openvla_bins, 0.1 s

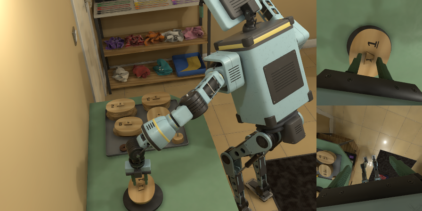R 307 -562 2207, 8 79 61, 79 -42 44, 110. L -81 349 1668, 8 79 61, 100 -9 -2, 42. Base. Camera 1395, -8 -79 -61

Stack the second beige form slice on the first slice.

128 128 128 128 128 128 255 123 115 139 127 124 125 98 128 128 128
